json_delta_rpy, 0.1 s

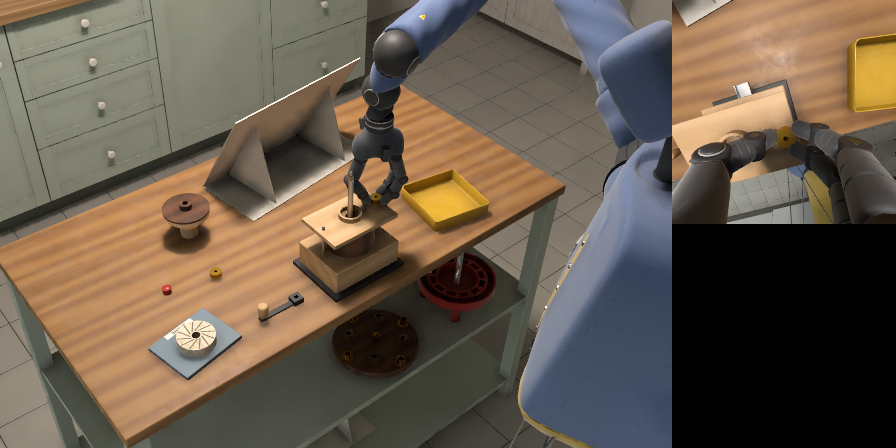R 619 -186 1020, 0 0 -100, -68 -73 0, 16, tips 0 -21 176, 15 18 177, -15 17 177. Camera 24 1093 2122, 36 -67 -64, -87 -49 1

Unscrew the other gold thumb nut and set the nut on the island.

{"arm": {"rotation": {"roll": 0.0, "pitch": 0.0, "yaw": -10.5}, "grip": 0.13}}
